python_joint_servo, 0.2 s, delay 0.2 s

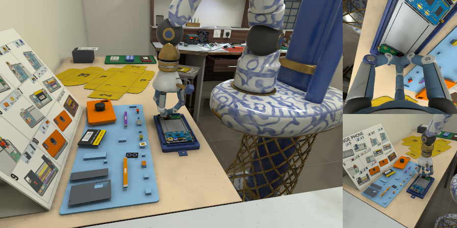R joints -23 25 -27 133 27 27 -18, 393 -4 31, 1 2 -100, 99 -15 1, 0, tips 0 -6 132, 5 3 132, -6 3 132. Torso joints 503. Base. Camera 616 563 360, -35 -81 -47, -93 37 5
arm.servo_j([-0.399, 0.431, -0.471, 2.319, 0.475, 0.465, -0.315])
arm.gripper.move(0.000)
arm.move_thumb(0.000, -0.006, 0.132)
arm.move_index(0.005, 0.003, 0.132)
arm.move_middle(-0.006, 0.003, 0.132)
torso.move(0.503)
base.move(0.000, 0.000, 0.000)

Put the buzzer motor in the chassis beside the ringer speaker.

arm.servo_j([-0.483, 0.500, -0.487, 2.159, 0.449, 0.569, -0.175])
arm.gripper.move(0.016)
arm.move_thumb(0.000, -0.016, 0.133)
arm.move_index(0.014, 0.008, 0.132)
arm.move_middle(-0.014, 0.008, 0.132)
